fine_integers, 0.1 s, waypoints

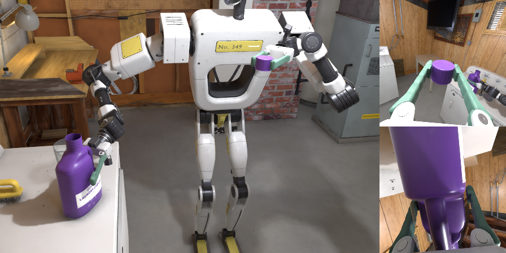R 568 -686 142, 84 -49 -25, 50 87 -2, 124. L 509 -34 501, 73 -69 0, -69 -73 0, 53. Camera 1567 -473 837, -87 16 -46, 17 99 2
56813,-68622,14210,4590,17863,-3889,12399,50905,-3380,50088,17766,-7112,17829,5266

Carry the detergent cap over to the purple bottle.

56514,-68574,14155,4641,18020,-3848,12399,50897,-3543,50011,17767,-7046,17842,4402
